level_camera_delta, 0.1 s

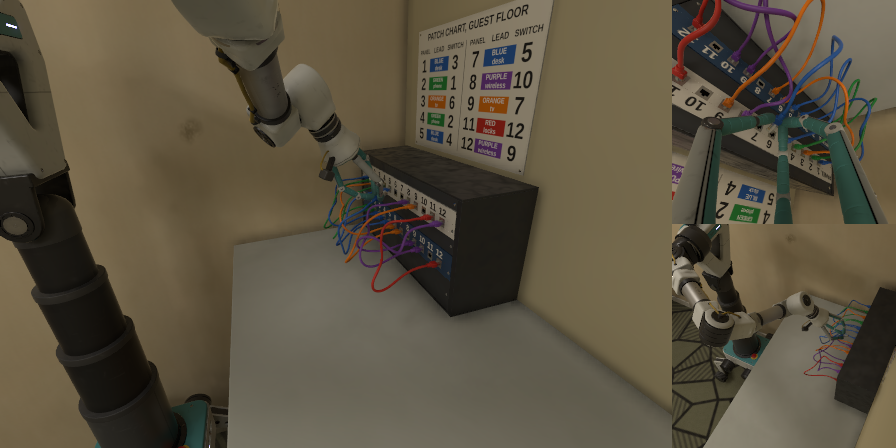R 73 241 714, 45 79 41, -58 -9 81, 7, tips 0 -21 198, 4 1 200, -4 1 199. Base. Camera 1262, -3 40 92, 100 6 0

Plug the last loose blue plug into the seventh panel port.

R526512509501497496505t500508498i485493493m514494494
